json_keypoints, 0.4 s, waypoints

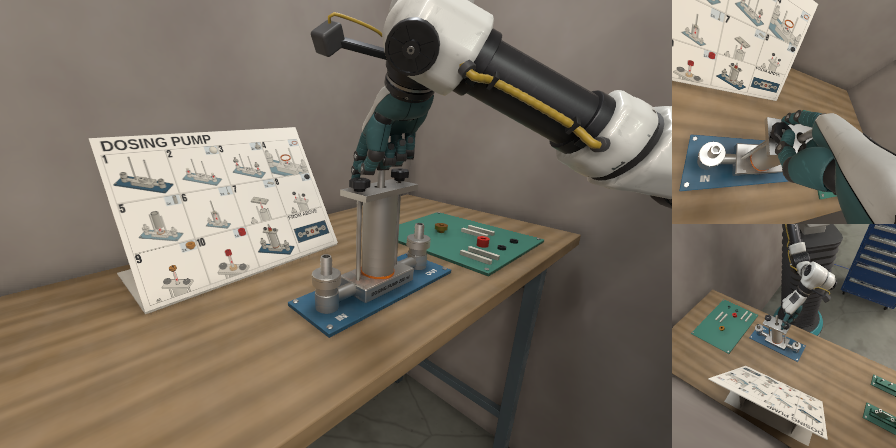R 536 -293 1024, -1 4 -100, 29 -96 -5, 0, tips 32 78 95, 35 116 118, 5 40 64, -10 38 59, -22 37 54. Base. Camera 542 183 1133, 11 -94 -33, -99 -12 -1
{"arm": {"points": [537.1, -298.0, 1144.2, 532.9, -283.1, 1024.7, 538.7, -302.3, 1023.8], "thumb": [32.4, 77.7, 94.7], "index": [34.9, 116.3, 118.3], "middle": [5.3, 40.5, 63.7], "ring": [-9.9, 37.5, 58.6], "little": [-22.2, 37.0, 54.3]}, "base": [0.0, 0.0, 0.000]}

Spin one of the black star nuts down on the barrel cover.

{"arm": {"points": [523.5, -277.6, 1143.3, 519.3, -262.4, 1024.0, 524.9, -281.5, 1023.0], "thumb": [32.9, 77.5, 94.3], "index": [27.8, 113.8, 120.1], "middle": [5.4, 40.0, 64.4], "ring": [-9.9, 37.8, 58.4], "little": [-21.9, 37.0, 54.5]}}
